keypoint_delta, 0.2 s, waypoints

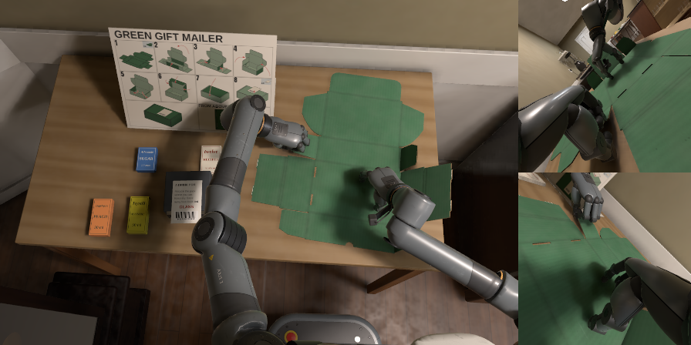R 286 1195 382, -1 100 0, -26 -1 97, 45, tips 17 5 123, 27 89 125, 6 44 75, -13 40 66. L 89 1199 515, 34 94 8, -93 32 20, 1, tips 17 -20 108, 23 -32 83, 6 -44 75, -13 -40 67. Base. Camera 1213, -1 94 35, 100 2 0

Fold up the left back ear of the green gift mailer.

R500518498497500517505500488t505511501i500500500m500500500r500500500 L506501502504498498496501500t500500499i500499501m500500499r500500500 B500500500
